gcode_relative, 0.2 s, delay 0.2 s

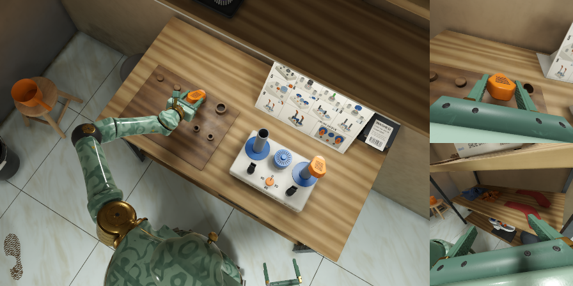R 287 -258 702, 68 63 -37, 70 -71 5, 110. L 596 408 913, 86 7 -50, 8 -100 0, 54. Base. Camera 148 -31 2266, 24 18 -95, 60 -80 0

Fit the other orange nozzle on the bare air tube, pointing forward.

T2 G91 G1 X-1.8 Y-2.6 Z19.6 A0.0 B0.0 C0.0 S43.9
